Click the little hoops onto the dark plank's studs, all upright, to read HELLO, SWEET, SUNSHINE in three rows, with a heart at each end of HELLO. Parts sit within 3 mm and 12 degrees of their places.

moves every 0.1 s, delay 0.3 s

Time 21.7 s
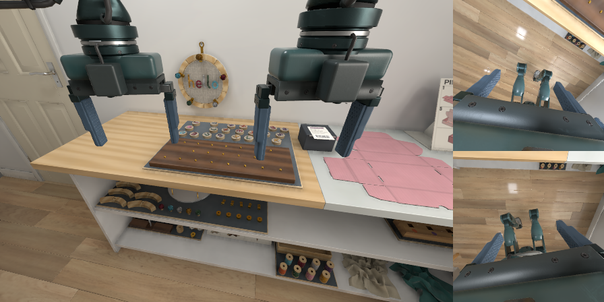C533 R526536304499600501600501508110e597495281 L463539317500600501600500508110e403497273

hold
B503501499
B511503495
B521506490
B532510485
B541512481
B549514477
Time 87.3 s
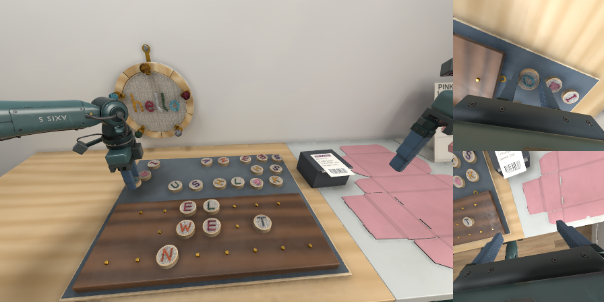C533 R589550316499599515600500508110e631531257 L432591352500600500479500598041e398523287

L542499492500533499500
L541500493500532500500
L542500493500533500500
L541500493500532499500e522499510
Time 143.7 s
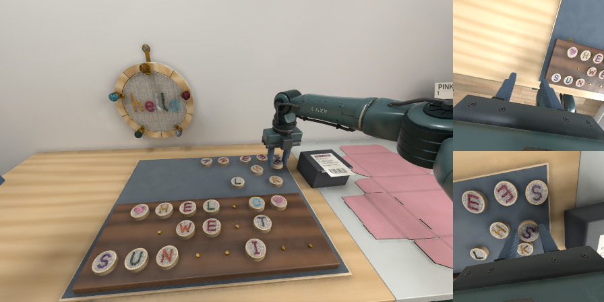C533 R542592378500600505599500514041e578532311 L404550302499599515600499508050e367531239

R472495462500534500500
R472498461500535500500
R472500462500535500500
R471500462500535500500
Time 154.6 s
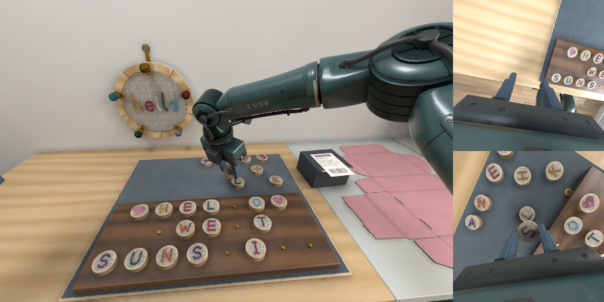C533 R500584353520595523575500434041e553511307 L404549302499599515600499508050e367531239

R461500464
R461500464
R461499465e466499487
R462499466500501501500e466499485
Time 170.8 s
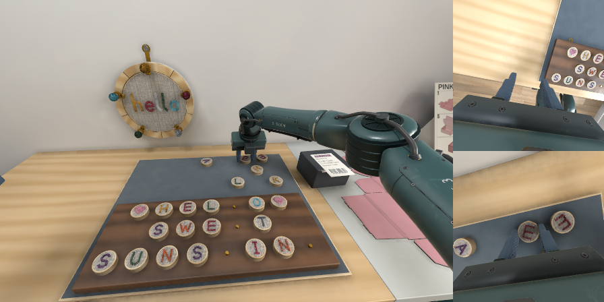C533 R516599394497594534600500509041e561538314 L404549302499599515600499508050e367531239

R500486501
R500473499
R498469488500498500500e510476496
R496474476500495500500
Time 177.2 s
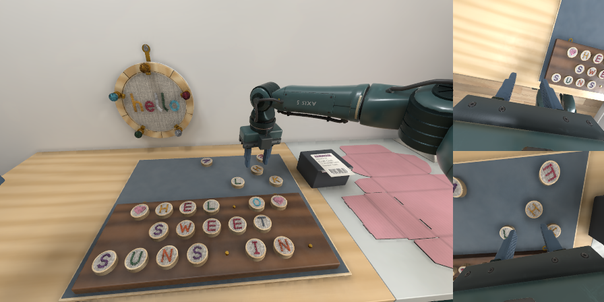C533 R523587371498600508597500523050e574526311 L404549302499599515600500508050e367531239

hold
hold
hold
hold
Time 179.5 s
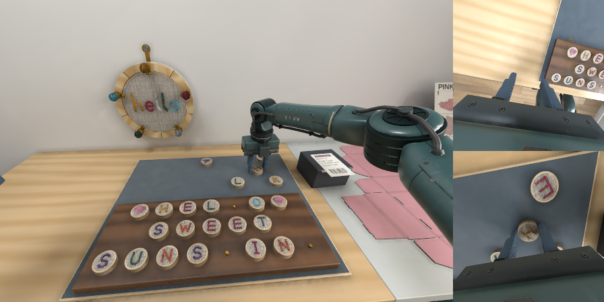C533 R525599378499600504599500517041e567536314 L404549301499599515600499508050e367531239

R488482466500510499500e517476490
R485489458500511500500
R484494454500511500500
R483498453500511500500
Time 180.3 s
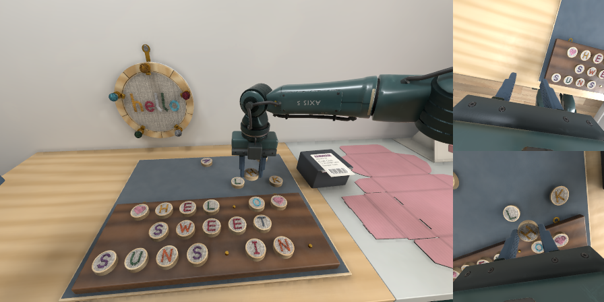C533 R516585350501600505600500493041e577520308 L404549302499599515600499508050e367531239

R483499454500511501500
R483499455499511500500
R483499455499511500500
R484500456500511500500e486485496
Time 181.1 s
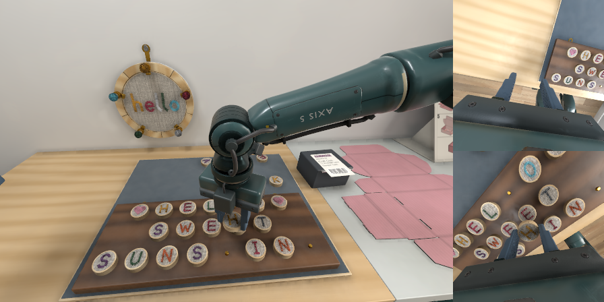C533 R502585310502600504591500460041e573508303 L404549302499599515600499508050e367531239

hold
hold
hold
hold
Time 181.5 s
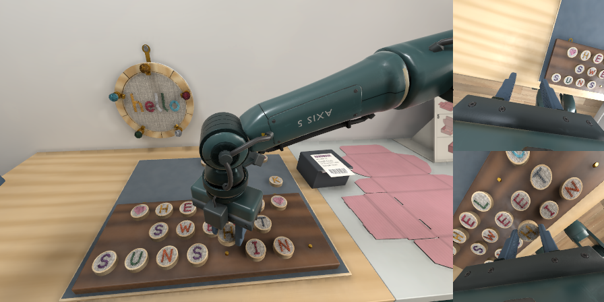C533 R500585305503600503588499453041e570505303 L404550302499599515600499508050e367531239

hold
R499512495
R498523490
R498522492
R499515498
R500511500500500501500
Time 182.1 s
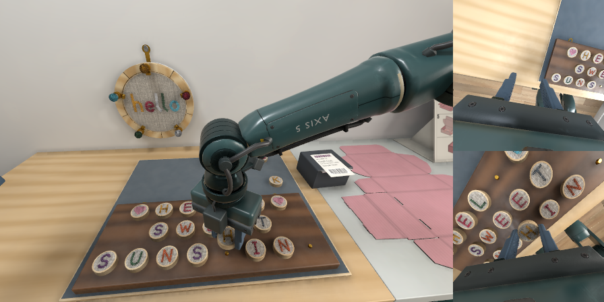C533 R500589304503600503588499453041e569506303 L404550302499599515600499508050e367531239

R500509500
R500510500
R500511500
R500511500
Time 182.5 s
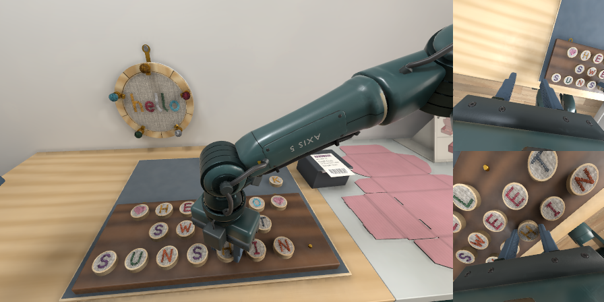C533 R500595302502600503588500453041e567509305 L404550302499599515600499508050e367531239

R500509500
R500502501e499498498
R500496501
R500495501
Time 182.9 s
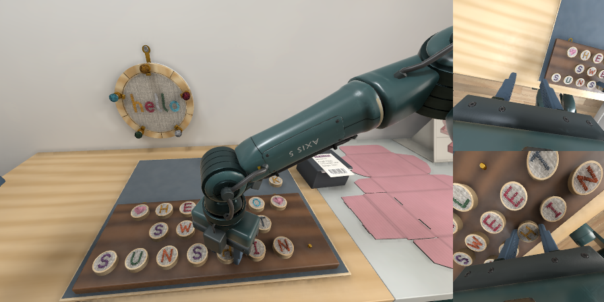C533 R500597303502600504588500453041e566510306 L404550302499599515600499508050e367531239

hold
hold
hold
R500496500501500500510
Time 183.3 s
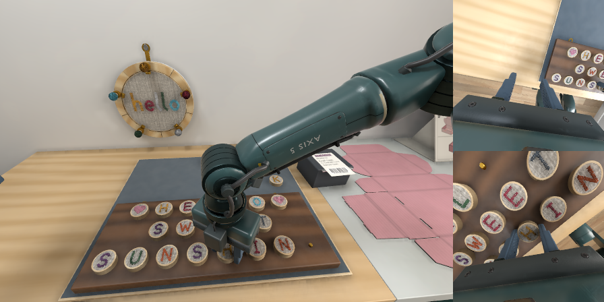C533 R500596302502600503588500453041e566509305 L404549301499599514600499508050e367530239

R500496500501500500509
hold
hold
R500499500
R500487500
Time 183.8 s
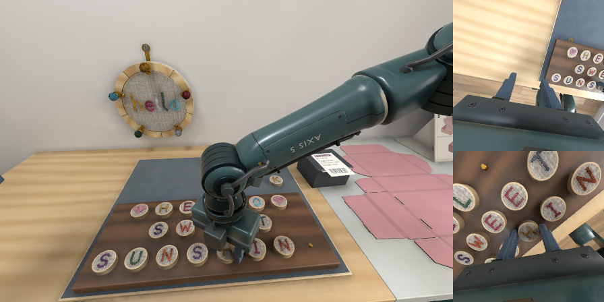C533 R500595303502600504588500453050e566509305 L404549302499599515600499508050e367530239

R501475502
R502477513500501500500
R504486527499502500500
R506494540498503500500
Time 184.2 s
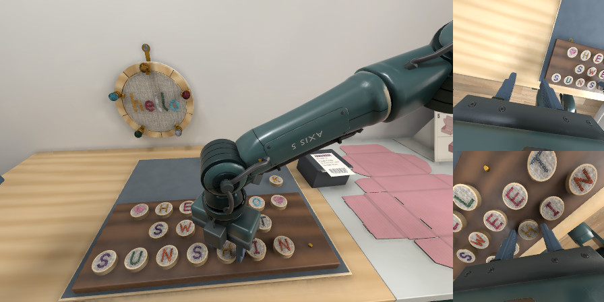C533 R500592303502600504588500453050e567507304 L404549301499599515600499508050e367531239

R507499548499503500500e505510505
R508501551500503500500e501511506
R508502552500503500500e499513507
R508502553499503500500e495514508
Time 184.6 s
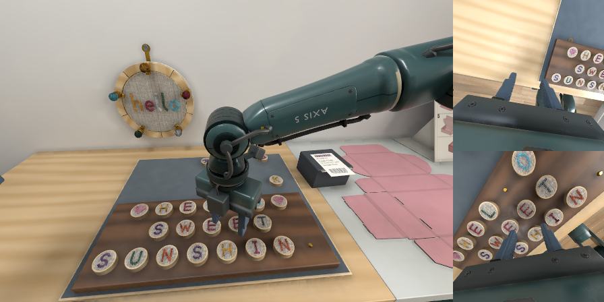C533 R501585313502600502587500451050e571508304 L404549301499599515600499508050e367531239

R507502552499503500500
R507504551500503500500
R507507549500503501500
R506509541500503501500
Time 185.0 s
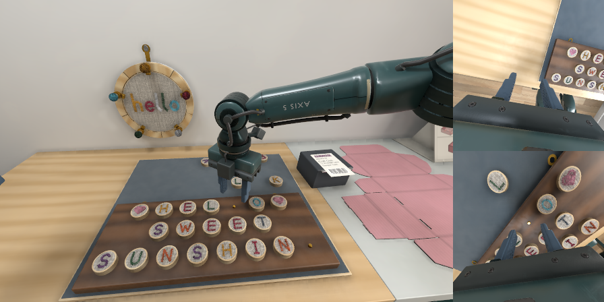C533 R504585336501600501585500447050e571514307 L404549301499599515600499508050e367531239

R504509529500502500500
R501505515500501500500
hold
R500500500
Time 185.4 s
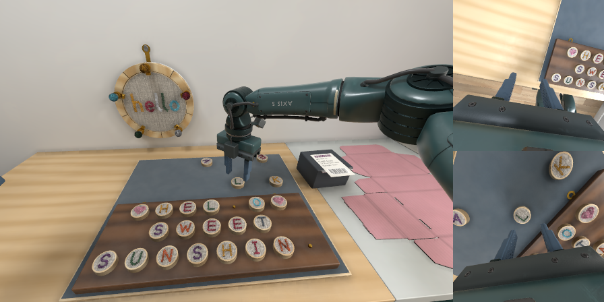C533 R507588357500600500582500443050e565522311 L404550301499599515600499508050e367531238

R500500500
hold
hold
hold
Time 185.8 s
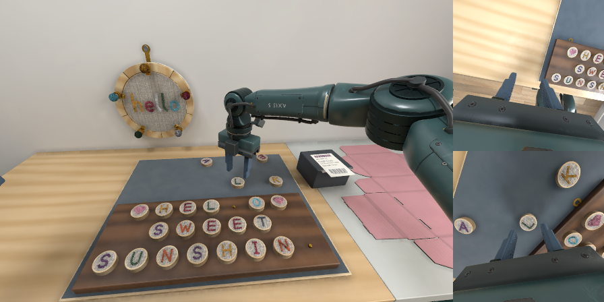C533 R508589361500600499582500443050e563525312 L404550302499599515600499508050e367531239

R500513500
R500526500
R500528500
R499519500
R499510500
R500503500
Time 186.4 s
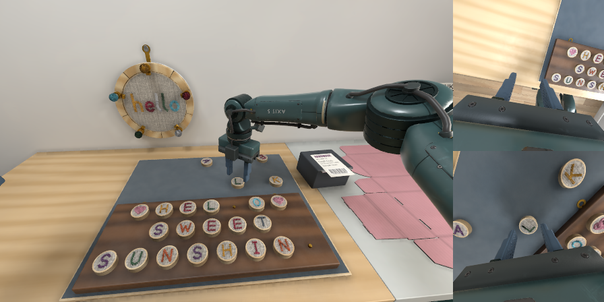C533 R508595361500600500582500443050e563527313 L404550302499599515600499508050e367531239

hold
R501500500500500500480
hold
R500500500
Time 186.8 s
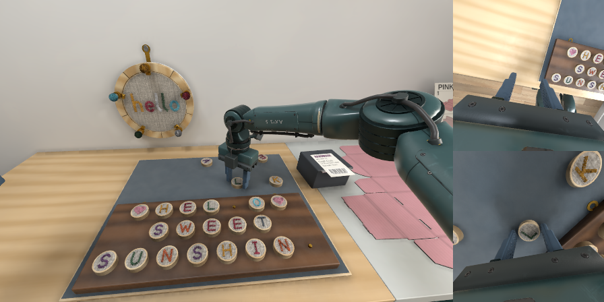C533 R507600361500600500582500443050e562530313 L404550302499599515600499508050e367531239

hold
hold
hold
hold
hold
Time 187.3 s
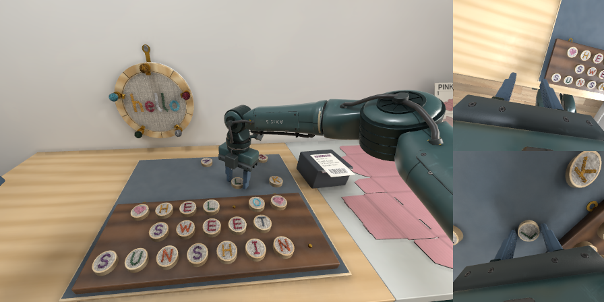C533 R507600361500600500582500443049e563530313 L404550302499599515600499508050e367531239

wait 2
R500498500
R500486500
R500472498e501483496
R499469487500499500500e507477493
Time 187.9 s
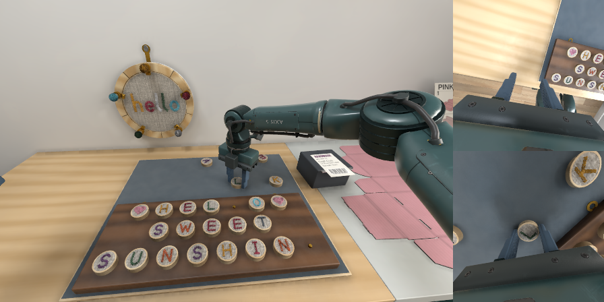C533 R507600361500600500582500443041e563530313 L404550302499599515600499508050e367531239

R497474473500498500500
R496482459500497500500
R496488452500497500500
R496494458500497500500
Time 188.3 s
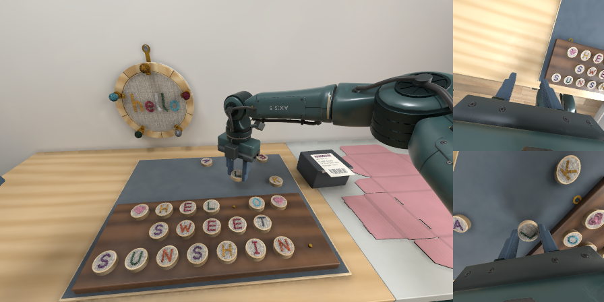C533 R507589357500600500582500443041e564524311 L404550302499599515600499508050e367531239

R497498469499497500500
R499500485499498500500
R500500496
hold
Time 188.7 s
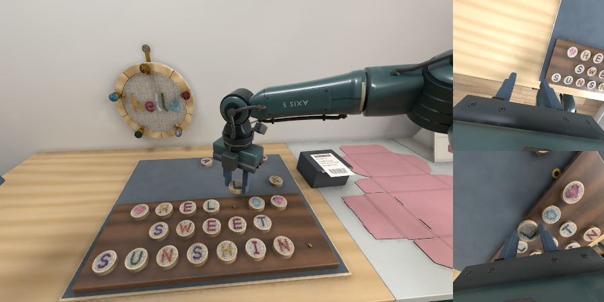C533 R506585339500600501585500447041e572516308 L404550302499599515600499508050e367531239

hold
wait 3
R497511494e497499500
R494521489
R496521492
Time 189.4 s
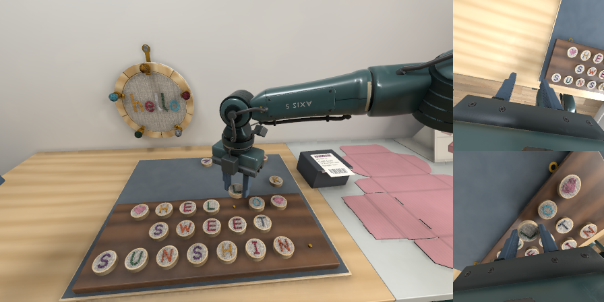C533 R506585336500600500586500448041e573515307 L404550302499599515600499508050e367531239

R499516497
R500511500
R500509500
R500510500
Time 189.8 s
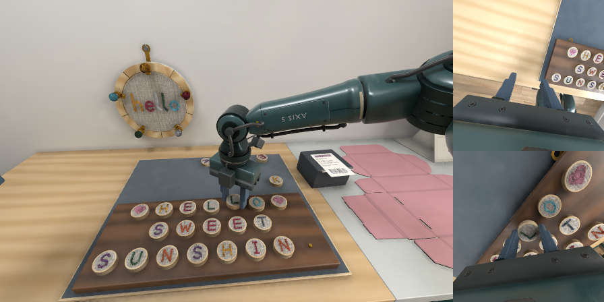C533 R504592333500600500586500448041e571516308 L404549301499599515600499508050e367531239

R500511500
R500511500
R500509500
R500502500
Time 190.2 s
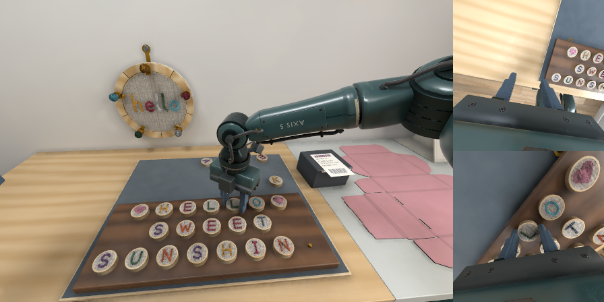C533 R504595333500600500585500448041e571518309 L404549302499599515600499508050e367531239

R500497500
R500496500
hold
hold
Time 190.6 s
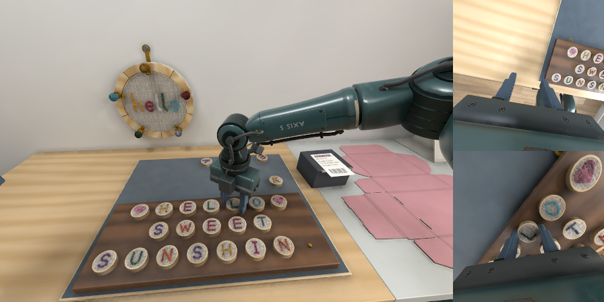C533 R504596333500600500585500448041e571518309 L404550301499599515600499508050e367531239

hold
R500496500500500500510
R500496500500500500509
R500497500
hold
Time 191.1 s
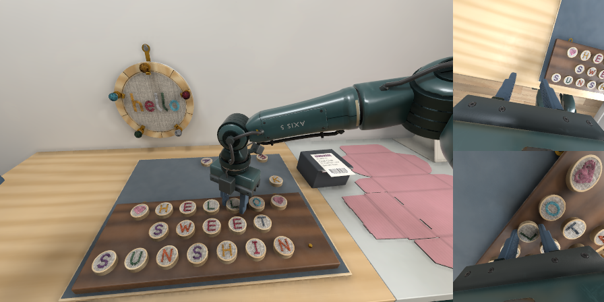C533 R504596333500600500585500448041e571518309 L404549301499599515600499508050e367531239

R500499500
R500486499
R501474502500499500500
R506478513502496499500
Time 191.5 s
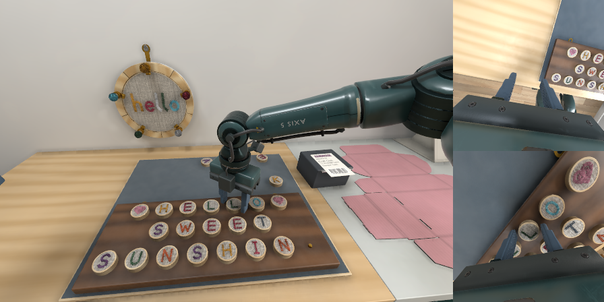C533 R504595333500600500585500448050e571518308 L404549302499599515600499508050e367531239

R512488525504492497500
R518496536505489497500
R521499543506488497500e502504501
R523501547506488497500e501505502
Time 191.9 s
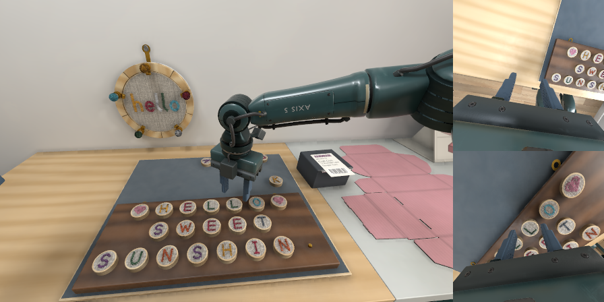C533 R506586337501600502588500452050e572515307 L404549302499599515600499508050e367531239

R522500548507487498500
R522501548507487498500
R522501547507488498500
R521501546507488499500
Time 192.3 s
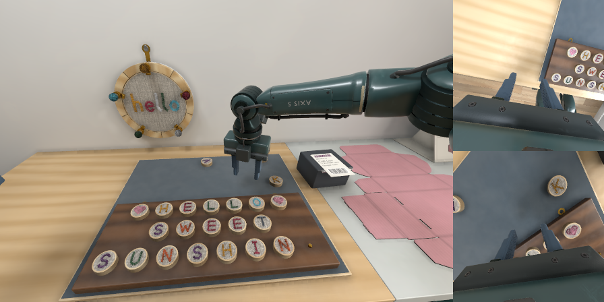C533 R515585356504599511595500469050e573517308 L404550302499599515600499508050e367531239

R521501547507487499500
R520503547507487499500
R519505545507488500500
R516507537507489500500
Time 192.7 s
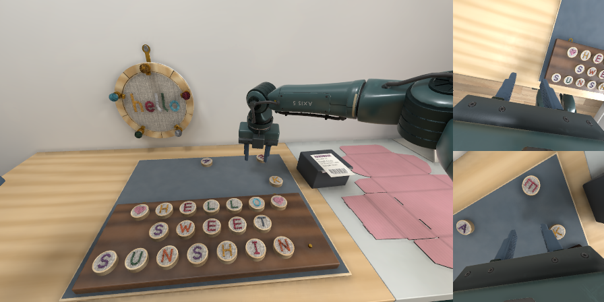C533 R524586377503597522599500487050e573523310 L404550302499599515600499508050e367531239

R511508527506490500500
R505505514504494500500
hold
hold
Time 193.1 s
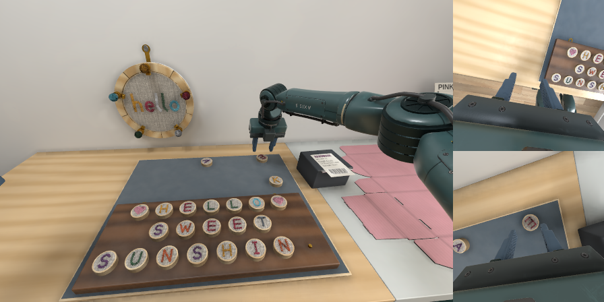C533 R532588395499595532600500505050e570530312 L404550301499599515600499508050e367531239

hold
R500500501
hold
hold
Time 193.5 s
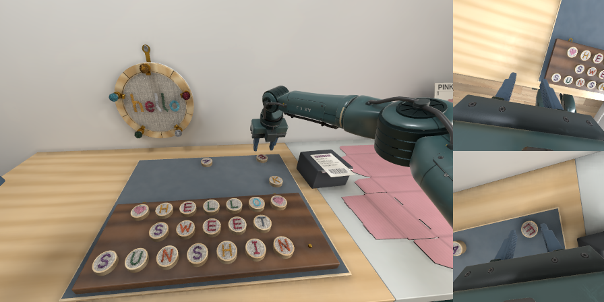C533 R533588397497594534600500508050e570532313 L404550302499599515600499508050e367531239

hold
R499512499
R499524498
R500526499
R500518500500499500480
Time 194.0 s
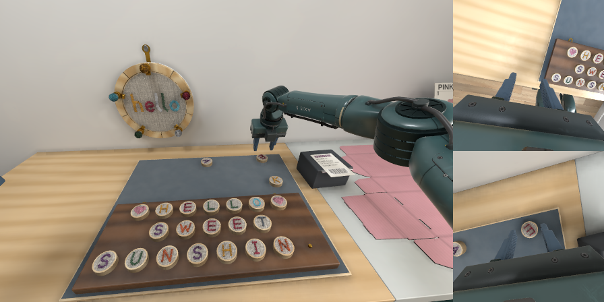C533 R533588397497594534600500508050e570532313 L404550302499599515600499508050e367531239

R499510500
hold
hold
hold
